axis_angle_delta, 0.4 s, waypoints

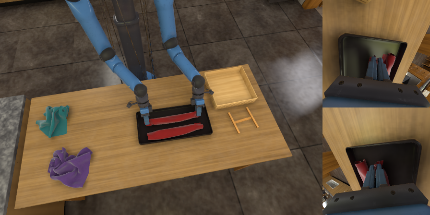R 586 16 43, 53 0 -85, -85 3 -53, 7. L 593 347 41, 52 0 -85, 85 -3 52, 7. Base. Camera 1029 44 1121, -44 6 -90, 19 98 -2

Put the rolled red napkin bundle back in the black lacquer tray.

right position: -1.2 0.0 -0.9; rotation: 0.00 1.00 -0.01 7.2; gripper: 0.8
left position: -1.3 -0.1 -0.9; rotation: 0.01 1.00 0.00 6.9; gripper: 0.7
base: 0.0 0.0 0.0
